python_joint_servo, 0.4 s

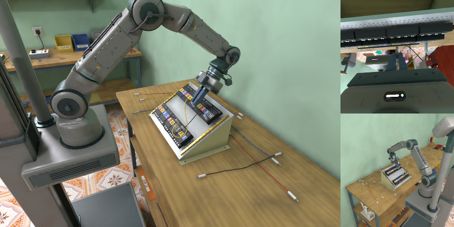R joints 13 39 8 84 -9 94 -5, 504 -85 168, -60 -1 -80, 2 -100 0, 8. Torso joints 484. Base. Camera 124 -675 564, 35 76 -55, 91 -41 1
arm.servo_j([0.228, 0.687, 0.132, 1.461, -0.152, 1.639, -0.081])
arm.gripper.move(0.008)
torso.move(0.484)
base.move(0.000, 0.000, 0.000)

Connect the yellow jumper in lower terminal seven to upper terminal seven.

arm.servo_j([0.224, 0.717, 0.130, 1.437, -0.154, 1.634, -0.078])
arm.gripper.move(0.000)
